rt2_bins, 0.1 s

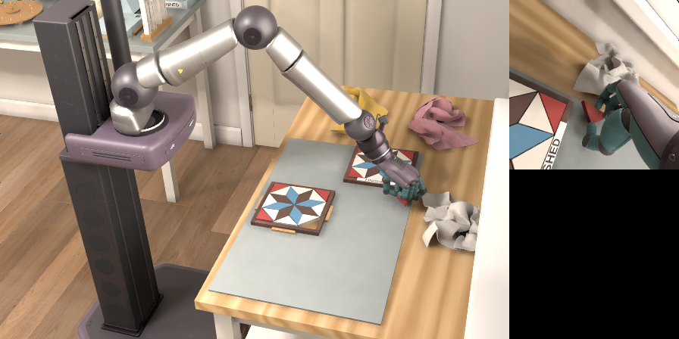R 720 100 13, 0 0 -100, 99 -13 0, 15, tips 17 26 107, 17 67 108, 7 44 68, -10 41 61, -22 40 55. Base. Camera 891 -1338 1123, -30 76 -57, 94 32 -7

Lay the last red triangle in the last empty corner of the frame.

0 127 127 131 128 128 133 223 128 128 128 128 128 128 128 128 128 128 128 128 128 128 128 128 128 128
